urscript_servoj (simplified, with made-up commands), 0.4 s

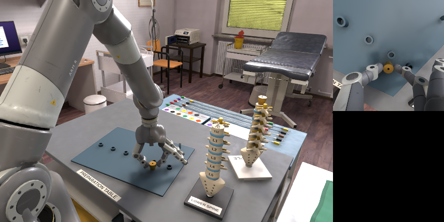R joints -30 34 -2 114 -11 36 50, 502 233 820, 4 -2 -100, 87 -49 4, 27, tips 0 -27 175, 30 121 160, 0 24 177, -30 124 157. Torso joints 720. Base. Camera 111 -409 1405, 52 74 -43, 82 -57 1
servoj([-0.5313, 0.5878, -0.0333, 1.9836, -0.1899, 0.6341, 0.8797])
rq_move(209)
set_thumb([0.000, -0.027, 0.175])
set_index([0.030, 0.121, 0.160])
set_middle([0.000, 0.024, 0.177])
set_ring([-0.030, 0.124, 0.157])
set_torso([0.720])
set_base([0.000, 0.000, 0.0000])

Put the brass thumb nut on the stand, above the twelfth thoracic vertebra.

servoj([-0.5317, 0.5745, -0.0340, 1.9846, -0.1929, 0.6472, 0.8751])
rq_move(242)
set_thumb([0.000, -0.018, 0.174])
set_index([0.030, 0.115, 0.165])
set_middle([0.000, 0.011, 0.174])
set_ring([-0.030, 0.116, 0.164])
set_base([0.000, 0.000, -0.0001])
